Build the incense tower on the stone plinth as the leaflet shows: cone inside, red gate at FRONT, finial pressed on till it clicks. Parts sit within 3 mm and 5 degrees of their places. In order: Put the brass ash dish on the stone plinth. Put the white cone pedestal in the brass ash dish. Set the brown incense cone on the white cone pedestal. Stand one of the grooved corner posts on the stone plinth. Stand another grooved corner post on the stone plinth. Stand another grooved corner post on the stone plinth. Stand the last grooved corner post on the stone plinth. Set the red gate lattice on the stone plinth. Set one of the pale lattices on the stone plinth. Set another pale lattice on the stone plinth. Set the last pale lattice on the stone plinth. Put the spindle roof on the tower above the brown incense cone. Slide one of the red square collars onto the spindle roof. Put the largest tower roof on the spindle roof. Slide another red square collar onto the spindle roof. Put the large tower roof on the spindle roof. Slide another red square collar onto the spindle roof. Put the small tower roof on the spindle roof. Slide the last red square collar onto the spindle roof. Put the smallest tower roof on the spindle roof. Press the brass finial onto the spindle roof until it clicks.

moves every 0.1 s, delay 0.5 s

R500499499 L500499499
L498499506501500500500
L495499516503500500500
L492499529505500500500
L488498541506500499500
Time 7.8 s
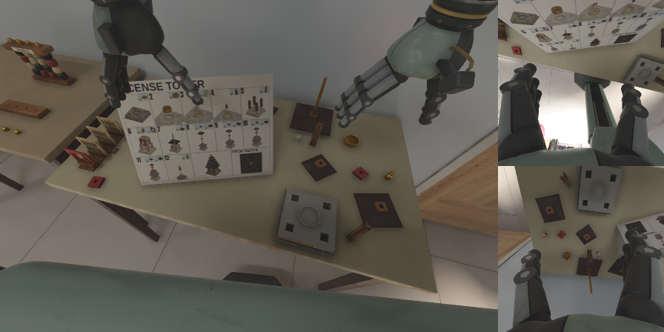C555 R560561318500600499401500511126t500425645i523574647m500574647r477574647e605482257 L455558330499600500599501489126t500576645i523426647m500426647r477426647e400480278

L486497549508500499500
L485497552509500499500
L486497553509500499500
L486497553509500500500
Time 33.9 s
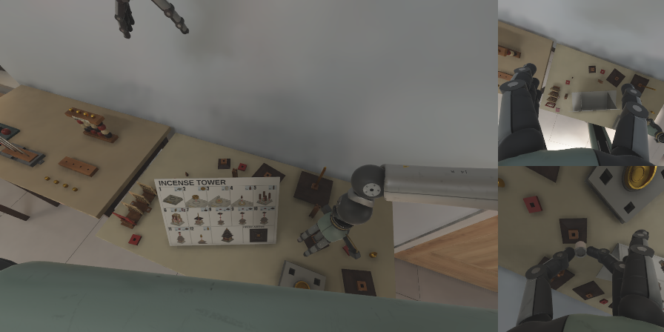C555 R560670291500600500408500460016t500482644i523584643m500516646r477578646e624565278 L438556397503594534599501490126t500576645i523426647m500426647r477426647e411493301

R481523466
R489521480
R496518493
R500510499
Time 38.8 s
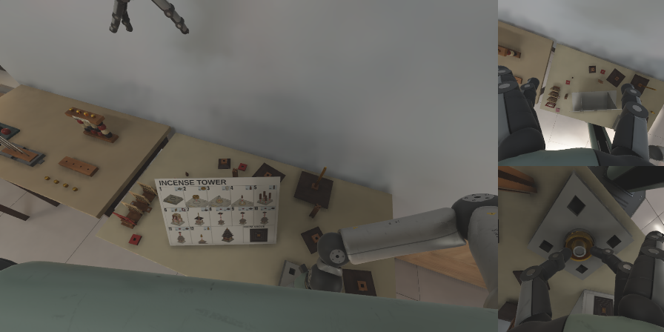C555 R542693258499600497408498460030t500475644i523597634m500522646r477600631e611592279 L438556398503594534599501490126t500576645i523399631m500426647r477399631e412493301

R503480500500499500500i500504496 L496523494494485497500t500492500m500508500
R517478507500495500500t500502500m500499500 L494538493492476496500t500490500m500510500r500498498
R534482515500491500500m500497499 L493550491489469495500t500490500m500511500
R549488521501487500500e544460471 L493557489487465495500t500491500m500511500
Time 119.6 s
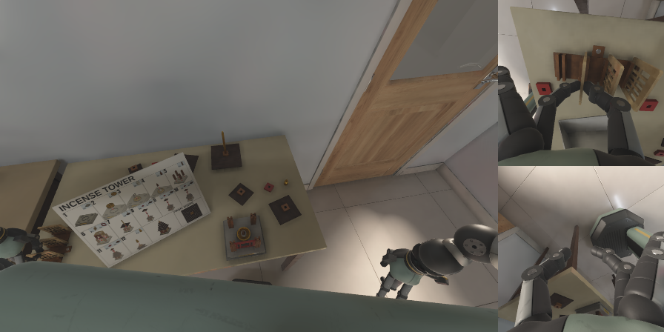C555 R607682269499600499462499407030t500475645i523601631m500523646r477600631e643556230 L311690288501600491483509598000t500511644i523400632m500494646r477400631e357563265

L500479499i500505503r500507504
L501473499i500506503r500507504
L501461499i500506503r500507504
L501448499i500505503r500506503
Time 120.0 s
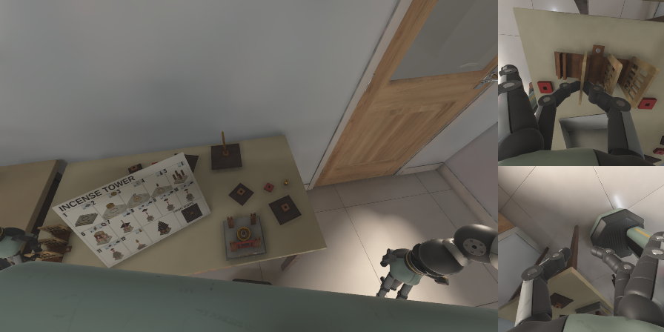C555 R607682269499600499462499407030t500475645i523601631m500523646r477600631e643556230 L311687288501600491483509598000t500510644i523407637m500494646r477407637e357561263

L502441499i500505502r500505502
L506439499
L519445502
L534454505i500502501e501485474
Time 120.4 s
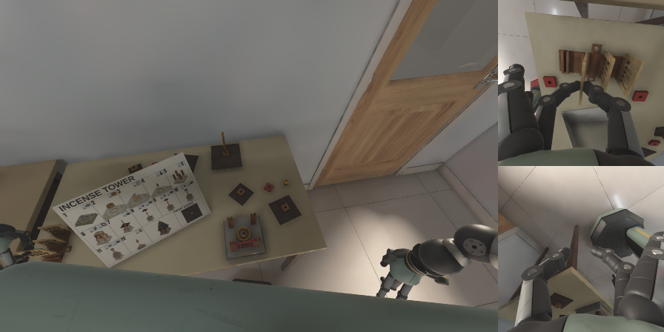C555 R607682269500600499462499407030t500475645i523601631m500523646r477600631e643556230 L311678288501600491483509598000t500510644i523413641m500494646r477415642e355556257

L549472508e502481482
L558490509e502480492
L563501510e501486497
L563504510e500494500
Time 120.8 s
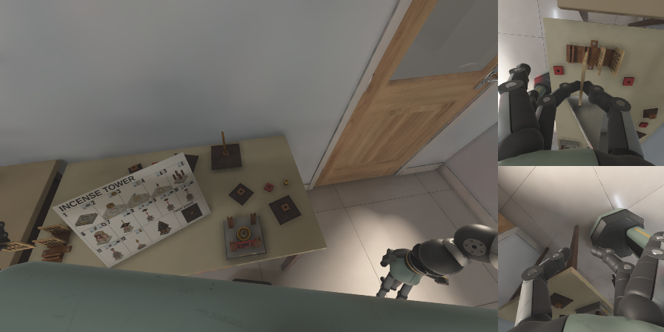C555 R607682269500600499462499407030t500475645i523601631m500523646r477600631e643556230 L312654288501600491483509598000t500510644i523420644m500494646r477422645e353549244

L563505510
L561506509
L561505509500501499500
L562505509
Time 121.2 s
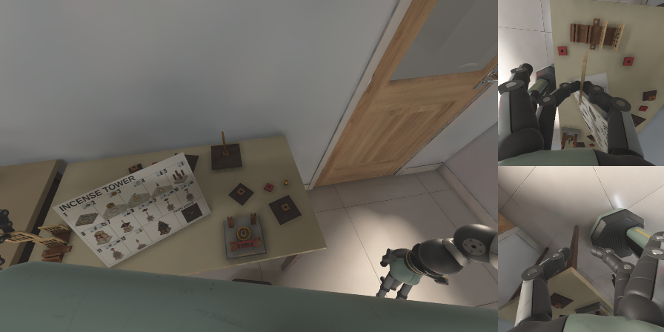C555 R607681269499600499462499407030t500475645i523601631m500523646r477600631e643556230 L331641292500600491483509598000t500510644i523422645m500494646r477422645e353541235

L562505510
L561504510
L561504509
L560505509
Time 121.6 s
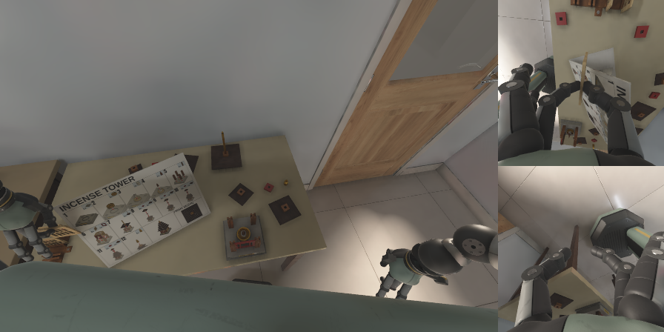C555 R607682269499600499462499407030t500475645i523601631m500523646r477600631e643556230 L358644296500600491483508598000t500510644i523422645m500494646r477422645e353541237

L560505509
L560505509
L562505510e521521556
L562505510e527512560
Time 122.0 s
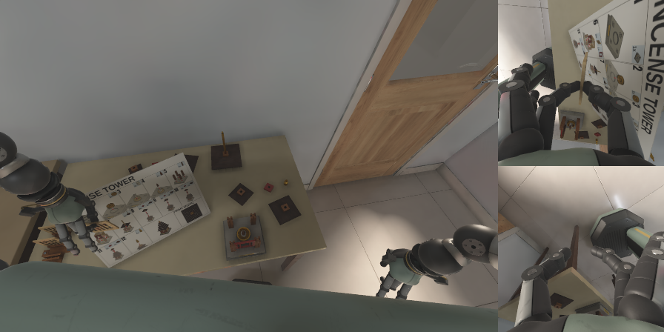C555 R607682269499600499462499407030t500475645i523601631m500523646r477600631e643556230 L385647300500600492484508598000t500510644i523422645m500494646r477422645e353546248

L561503510e534503562
L561504509e541496562
L561505509500501499500e549487561
L560504509e556482557
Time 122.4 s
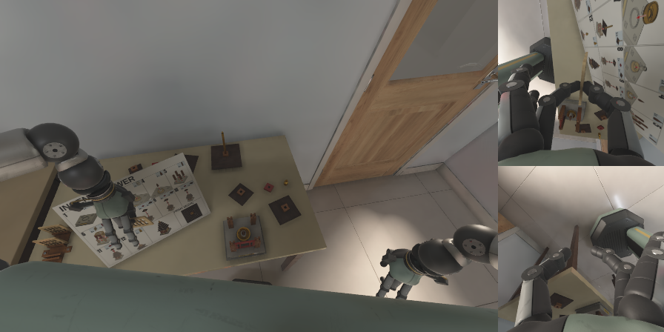C555 R607682269499600499462499407030t500475645i523601631m500523646r477600631e643556230 L411649304500600492484508598000t500510644i523422645m500494646r477422645e357556268

L559504509500500500500e560485550
L560504510e564490543
L560504509e561499533
L559505508e559506525
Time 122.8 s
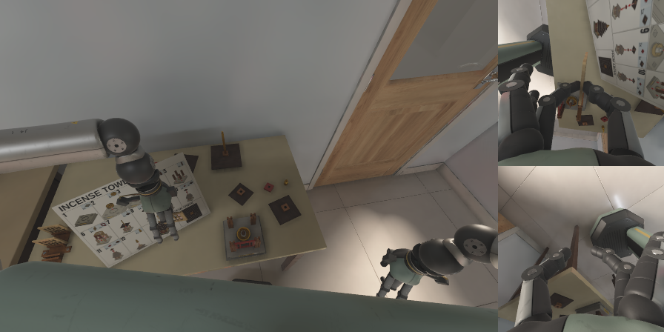C555 R607682269499600499462499407030t500475645i523601631m500523646r477600631e643556229 L439651309501600492484508598000t500510644i523422645m500494646r477422645e372558294

L554508507
L544512506
L525516504
L507517501
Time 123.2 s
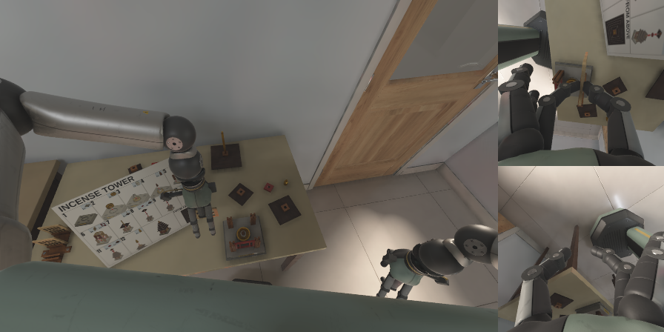C555 R607682269499600499462499407030t500475645i523601631m500523646r477600631e643556229 L465653313501600492484508598000t500510644i523422645m500494646r477422645e398552316

L498510499
L497503499
hold
L500499499
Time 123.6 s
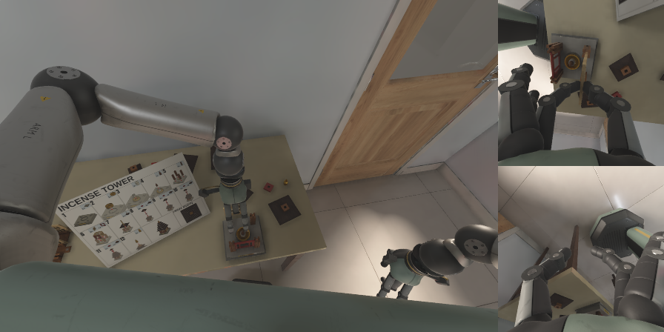C555 R607681268499600499462499407030t500475645i523601631m500523646r477600631e642556229 L488657317501600492485508598000t500510644i523422645m500494646r477422645e421555324

L500499499
L499501499499501499500
L498503499498501499500
L498503499
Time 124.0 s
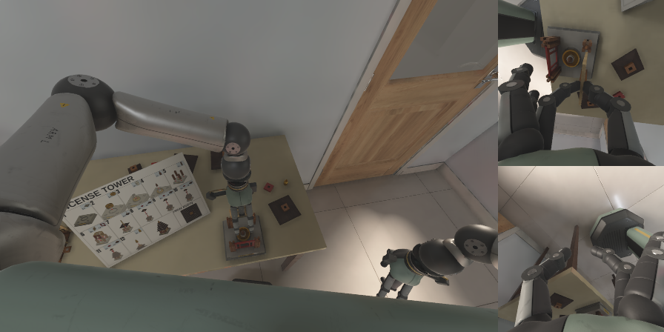C555 R607681268499600499462499407030t500475645i523601631m500523646r477600631e643556229 L491662317501600492485508599000t500510644i523422645m500494646r477422645e424558324

L499502499
L500502499
L499502499
L499502499
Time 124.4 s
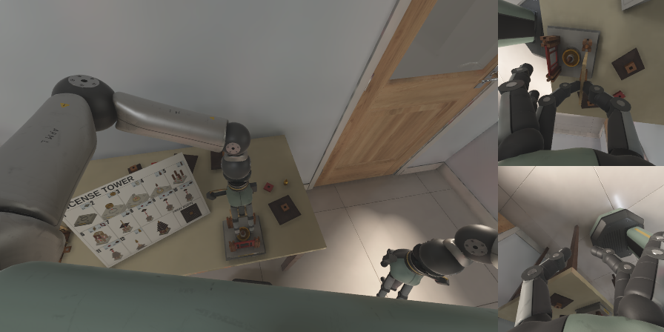C555 R607681269499600499462499407030t500475645i523601631m500523646r477600631e642556229 L491662317502600492485509599000t500510644i523422645m500494646r477422645e423559324

L499502500
L499502499
L498501499
hold
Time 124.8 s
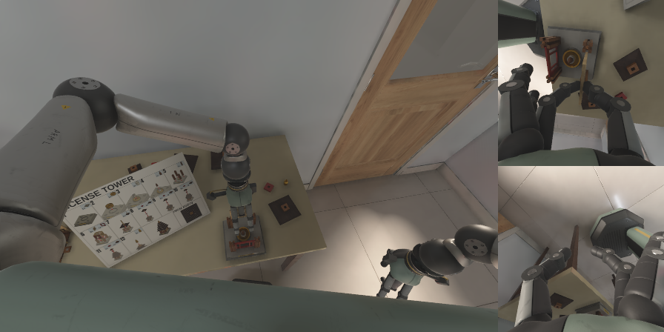C555 R607681269499600499462499407030t500475645i523601631m500523646r477600631e643556229 L491663317502600490486510598000t500510644i523422645m500494646r477422645e424560324

L499500499
hold
hold
hold
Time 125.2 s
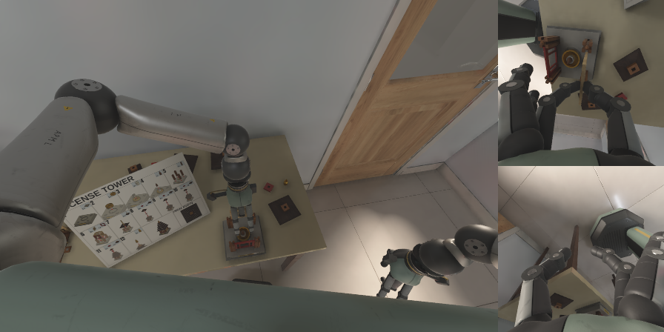C555 R607681268499600499462499407030t500475645i523601631m500523646r477600631e642556229 L491665317502600490486510598000t500510644i523422645m500494646r477422645e424560324

hold
L498499499
L497500498
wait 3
L499509500
L499519500500500499500
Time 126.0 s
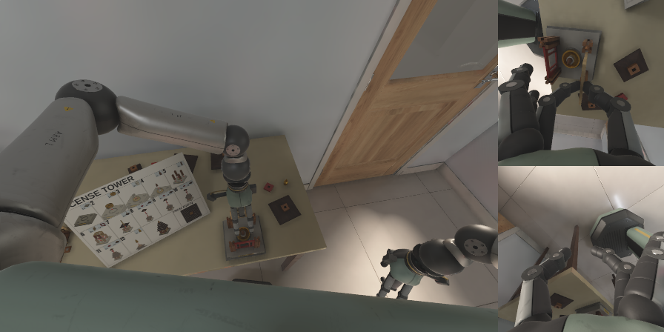C555 R607681269499600499462499407030t500475645i523601631m500523646r477600631e642556229 L491665317502600490486510598000t500510644i523422645m500494646r477422645e424561324

L499525499
L499526499
L499525499
L499522499e506511498
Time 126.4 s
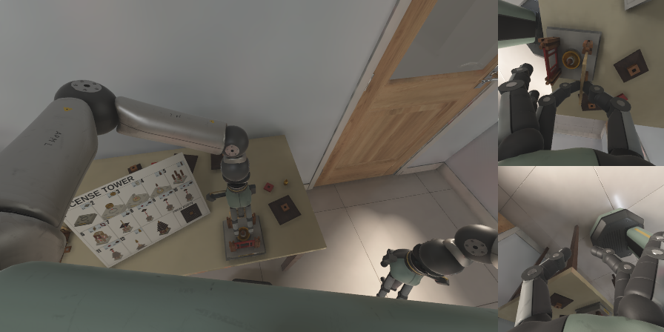C555 R607681269499600499462499407030t500475645i523601631m500523646r477600631e643556229 L490665317502600490486510598000t500510644i523422645m500494646r477422645e423561324

L499516499e505507499
L499511500
hold
L499501499
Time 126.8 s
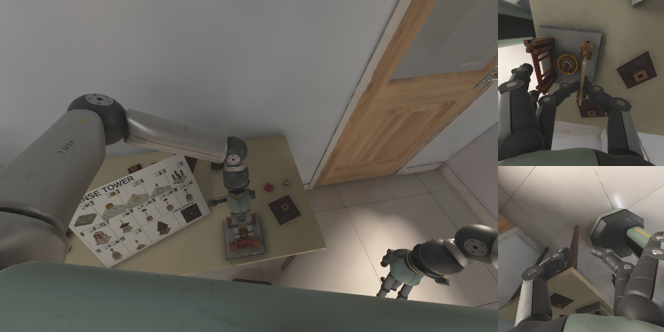C555 R607681268499600499462499407030t500475645i523601631m500523646r477600631e643556229 L490677317502599490486510598000t500510644i523422645m500494646r477422645e425567323

hold
hold
Lt500486493m500522487
Lt500495498m500508497
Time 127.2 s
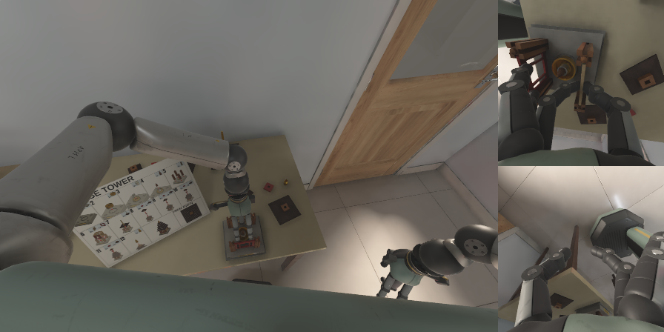C555 R607681268499600499462499407030t500475645i523601631m500523646r477600631e642556229 L490684317502599490486510598000t500510644i523422645m500494646r477422645e426571322

Lt500501500m500500501
Lm500499500
Lt500501500
Lt500501500m500500499
Lt500503500m500498499
L499499499t500508500i500492496m500491499r500492496
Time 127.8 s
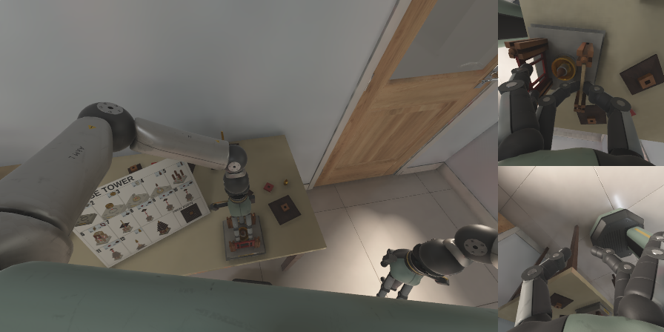C555 R607681269499600499462499407030t500475645i523601631m500523646r477600631e642556229 L490684317502599490486510598000t500510644i523422645m500494646r477422645e426571322

Lt500512500i500486492m500487499r500486492
Lt500509500i500483490m500490500r500486492
Lt500504501i500483489m500495501r500487492
Li500487491r500490493
Li500492493r500491494
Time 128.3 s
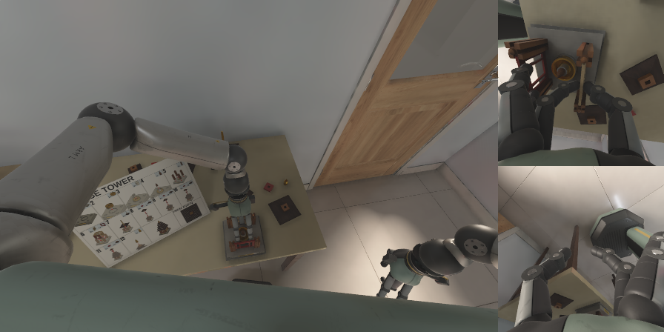C555 R607681269499600499462499407030t500475645i523601631m500523646r477600631e642556229 L490684317502599490486510598004t500513644i523422645m500492646r477422645e426571322

Lt500499500r500493494
L499498499i500498498r500495496
L499489499i500496496
L497479501i500496496
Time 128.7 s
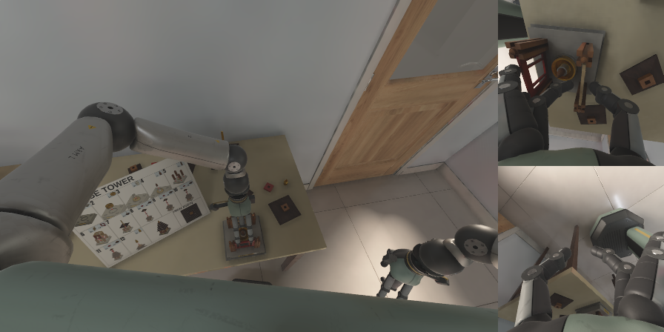C555 R607681269499600499462499407030t500475645i523601631m500523646r477600631e642556229 L490684317502599490486510598024t500522644i523406636m500481646r477409637e426571322

L488473509r500496496
L476471518i500496496
L465473527i500496496
L456477532i500496496
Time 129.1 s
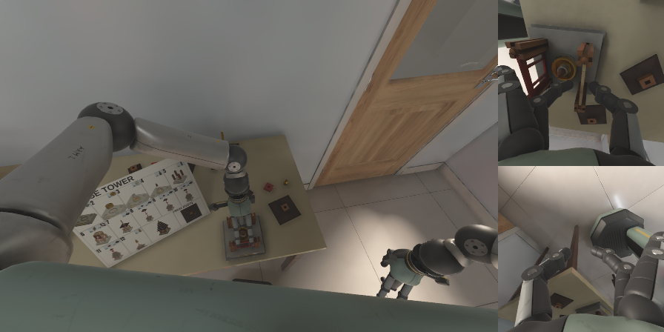C555 R607681269499600499462499407030t500475645i523601631m500523646r477600631e642556229 L490683317502599490486510598023t500521645i523401633m500481647r477400631e426571322

L450479529e465477491
L446481520
L444487501501500501500
L443493485i500496496
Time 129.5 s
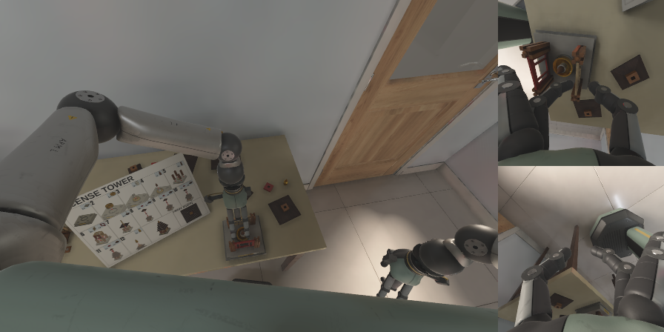C555 R607681269499600499462499407030t500475645i523601631m500523646r477600631e642556229 L485673321503600490486510598023t500521645i523401633m500481647r477400632e420564323

L444496474
L444499468
L445500467500499500500e456496460
L447500468i500496496e459494457
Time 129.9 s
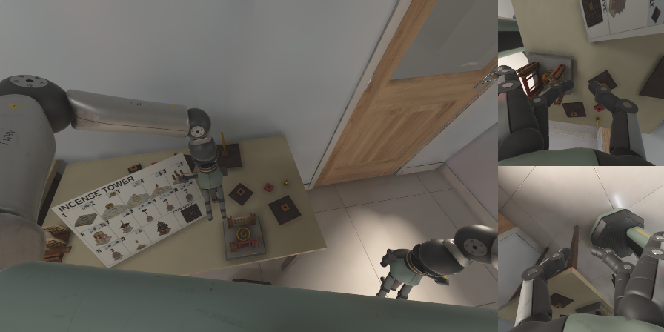C555 R607682268499600499462499407030t500475645i523601631m500523646r477600631e643556229 L465664333503599490486510598023t500521645i523402633m500481647r477400632e403555318

L447500468
L446500466
L446499466
L447500467i500496496
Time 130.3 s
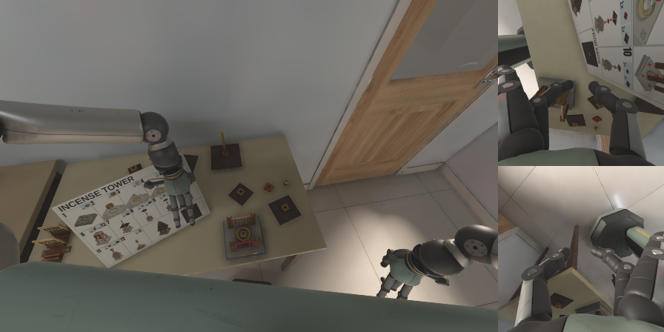C555 R607682268499600499462499407030t500475645i523601631m500523646r477600631e643556229 L440662324502600491486509599023t500521645i523402633m500481647r477400632e381552305

L447500468
L446499467500500501500
L446499467
L447500468i500496496
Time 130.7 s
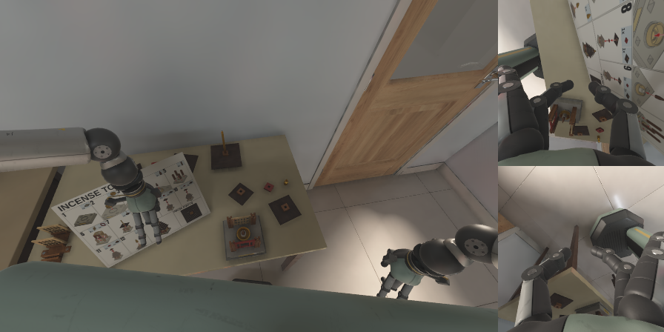C555 R607681269499600499462499407030t500475645i523601631m500523646r477600631e643556229 L417661310502600491485509598023t500521645i523402633m500481647r477400632e363550283

L447500467
L446500469501499501500
L444502475
L441505484
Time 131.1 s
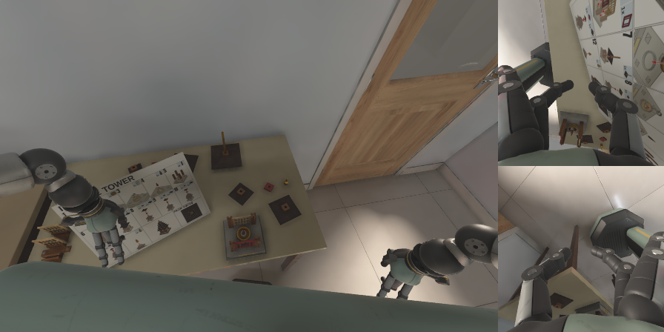C555 R607681269499600499462499407030t500475645i523601631m500523646r477600631e643556229 L393661297502600491485509598023t500521645i523402634m500481647r477400632e354552254

L441509499i500496496
L443512514
L444514522
L445514526
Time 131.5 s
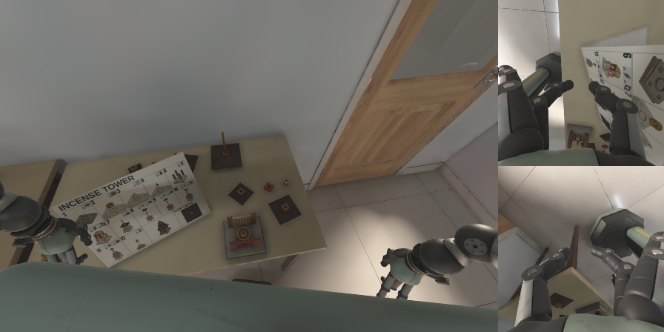C555 R607681269499600499462499407030t500475645i523601631m500523646r477600631e643556230 L370661283501600491484509598023t500521645i523403634m500481647r477400632e353551230

L445514527
L447514525i500496497
L451516523
L457518520501499502500
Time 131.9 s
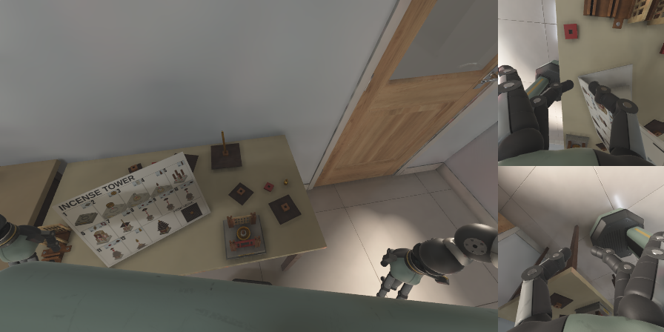C555 R607681269499600499462499407030t500475645i523601631m500523646r477600631e643556230 L344665283501600491484509598023t500521645i523403634m500481647r477400632e353550231

L474520512i500496496
L491520504i500496497
L499513498
L500504497
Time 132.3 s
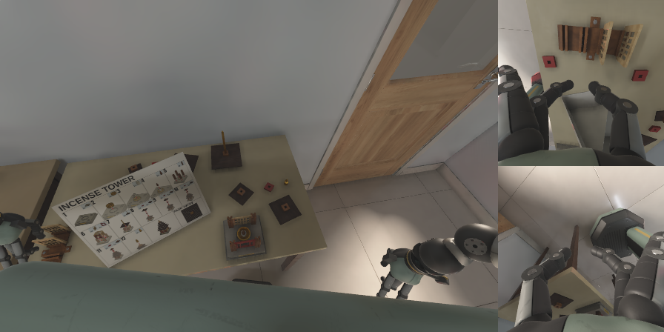C555 R607681269499600499462499407030t500475645i523601631m500523646r477600631e643556230 L321672294502600490484510598023t500521645i523403634m500481647r477400632e354553254

hold
hold
hold
hold
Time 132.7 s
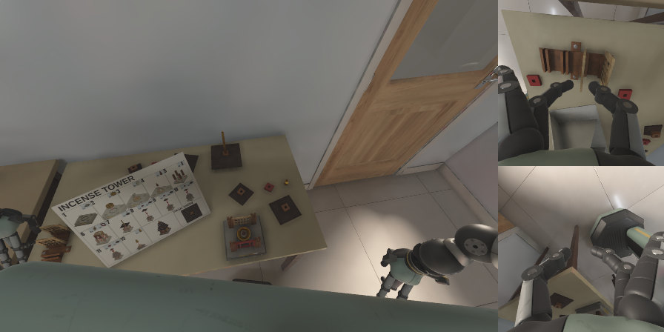C555 R607681269500600499462499407030t500475645i523601631m500523646r477600631e643556229 L309681300501600491483509598023t500521645i523400632m500481647r477400632e360563271

L502499499
hold
hold
hold
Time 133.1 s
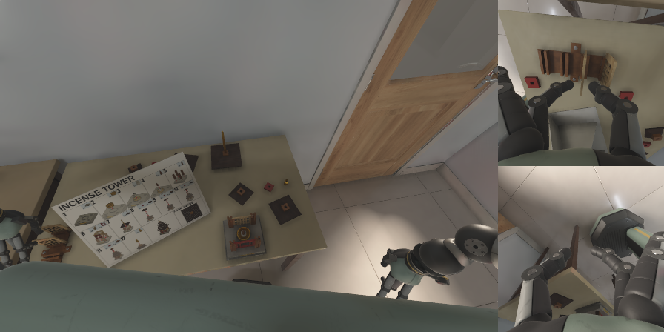C555 R607681269499600499462499407030t500475645i523601631m500523646r477600631e643556230 L308682300500600491483509598023t500521645i523397629m500481647r477400632e360563271

L501506499t500498500m500501500r500497497
L502514499t500495500m500505500
L501516500
L500512499t500495500m500505500r500497497
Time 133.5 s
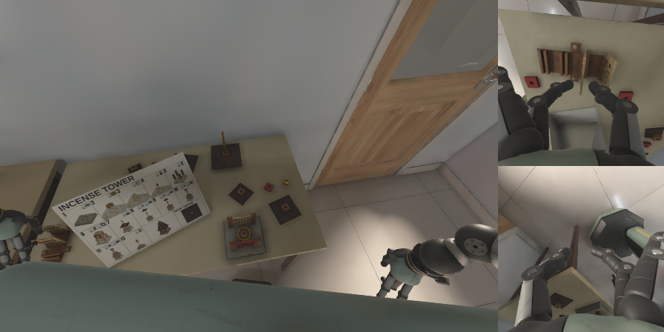C555 R607681269499600499462499407030t500475645i523601631m500523646r477600631e643556229 L309682300500600491483509598023t500521645i523397629m500481647r477400632e360563271

L501507499t500495500m500505500
Lt500495500m500505500
Lt500495500m500505500
Lt500495500m500505500
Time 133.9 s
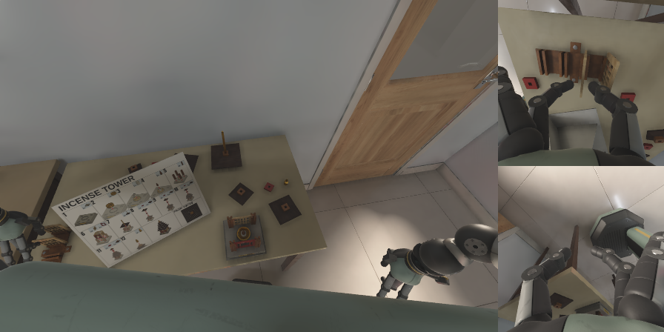C555 R607681269499600499462499407030t500475645i523601631m500523646r477600631e643556229 L309686300500600491483509598021t500520645i523397629m500482647r477400632e361566272

Lt500495500m500505500
Lt500495500m500505500
Lt500496498i500501501m500506497r500497497
L500499499t500489494i500505504m500518490r500499499
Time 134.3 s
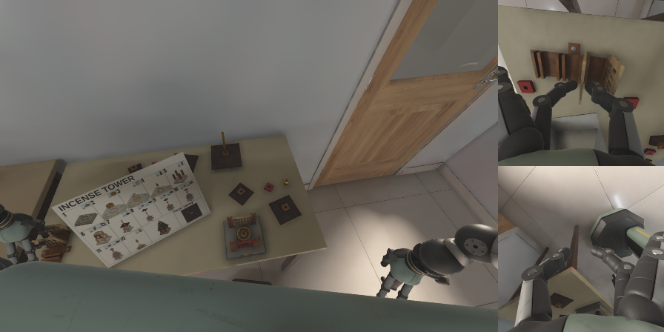C555 R607681269499600499462499407030t500475645i523601631m500523646r477600631e643556229 L309689300500600491483509598009t500515645i523397629m500488647r477401632e362569273

Lt500483490i500506505m500528483r500502502
Lt500481489i500506505m500530481r500505504
L501498499t500481490i500506505r500506504
L501492499i500506505r500506504
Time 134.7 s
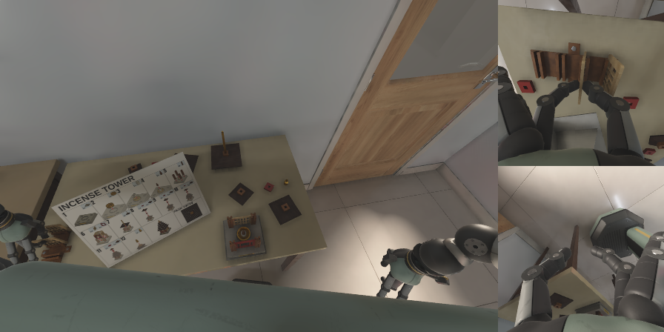C555 R607681269499600499462499407030t500475645i523601631m500523646r477600631e643556229 L309689300500600491483509598002t500510645i523397629m500491647r477401632e362569274

L500486499i500507505r500505504
L500484499i500507504r500507504
L501483499
L502479499i500506504
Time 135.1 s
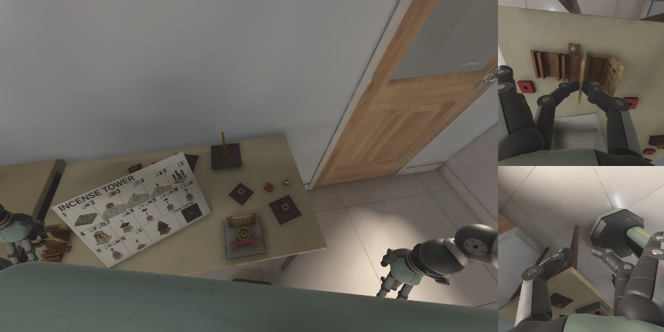C555 R607681269499600499462499407030t500475645i523601631m500523646r477600631e643556229 L309689300500600491483509598000t500509644i523402633m500493646r477404635e362569274

L504474497i500507504r500505502
L516467490500499500500i500507504r500505503
L530463483500498499500i500503502r500505503
L539459479500498499500i500503501r500505502e488478439
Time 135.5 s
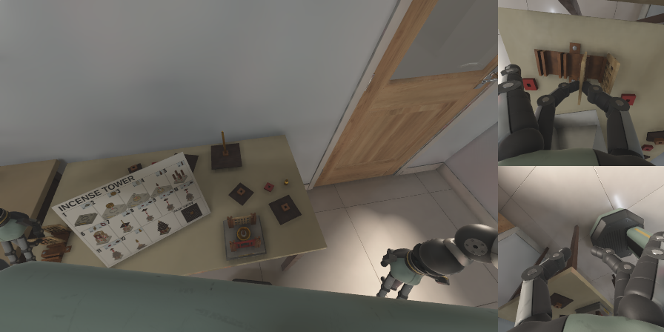C555 R607681269499600499462499407030t500475645i523601631m500523646r477600631e643556229 L309685300500600491483509598000t500509644i523410639m500493646r477411640e360565272

L542458477500497500500r500502501e493482440
L543458478500496500500i500501500
L545461480499496499500i500502501r500501500
Re500501501 L550466485499494499500e503482469
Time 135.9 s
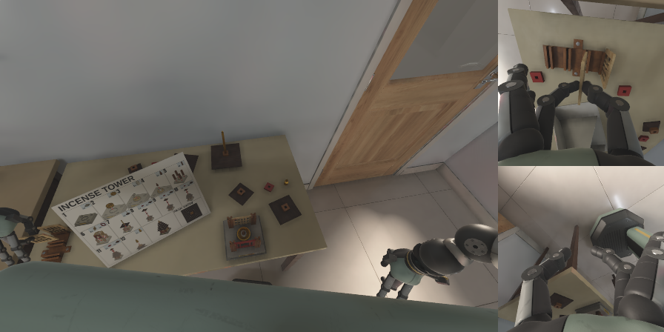C555 R607681269500600499462499407030t500475645i523601631m500523646r477600631e644556229 L312674298500600491482509598000t500509644i523417643m500493646r477418643e356556263

L554473492499491499500e503476482
L559483499499488499500e502480497
L561493507500485499500e500491508
L562500512500483499500e498503516
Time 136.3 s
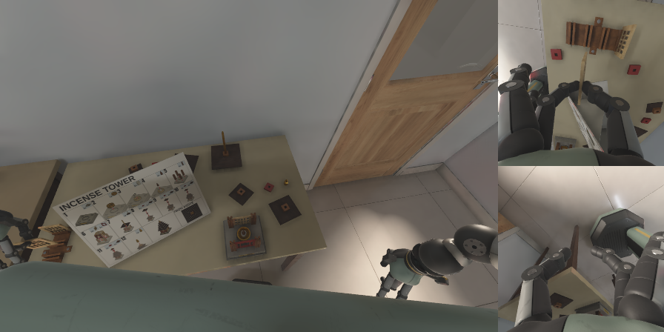C555 R607682269500600499462499408030t500475645i523601631m500523646r477600631e643556230 L329657290500600492478508597000t500509644i523420644m500493646r477421645e352548237

L560504516500483499500
L560507517499483499500
L560506516499484499500
L560506516500484499500
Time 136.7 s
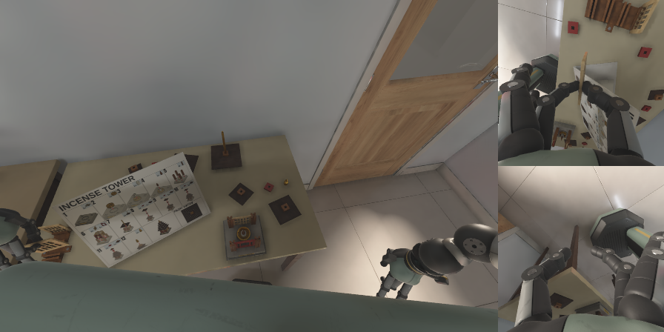C555 R607681269499600499462499407030t500475645i523601631m500523646r477600631e643556230 L352645286500600492466508594000t500509644i523422645m500493646r477423645e353540228

L559506516500484499500
L559505515500484499500
L559504514500484499500
L560502513500485500500e514517554
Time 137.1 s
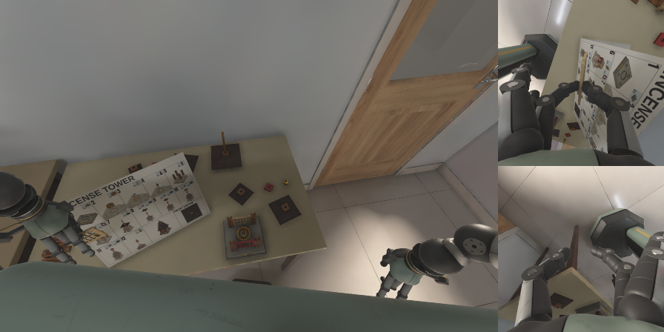C555 R607681269499600499462499407030t500475645i523601631m500523646r477600631e643556230 L378646293503600493444508583000t500509644i523422645m500493646r477423645e352543237

L560500511500486500500
L561497510500486500500
L562496506500486499500e534508559
L562495505500486499500e540495561
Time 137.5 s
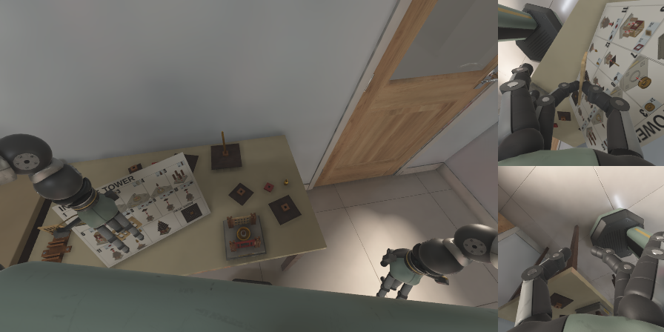C555 R607681269499600499462499407030t500475645i523601631m500523646r477600631e643556230 L404649300505600494426508567000t500509644i523422645m500493646r477423645e354550256

L561494505500486499500e548483561
L561496504500485500500e556481559
L561499504500485500500e561490551
L561503502500484500500e561501542
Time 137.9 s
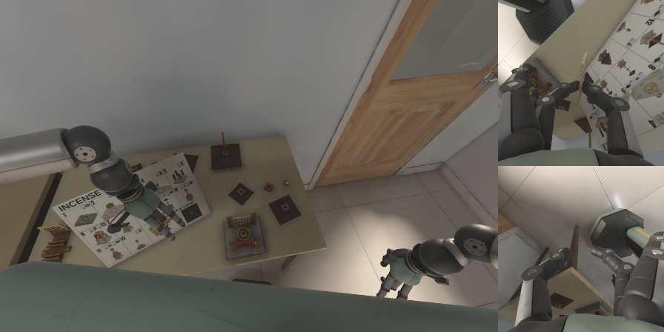C555 R607681269499600499462499407030t500475645i523601631m500523646r477600631e643556230 L431649305506600496414508550000t500509644i523422645m500493646r477423645e363558281

L562506501500483499500e565501535
L560510500500482499500e566501528
L558512499500482499500
L552516498500484499500
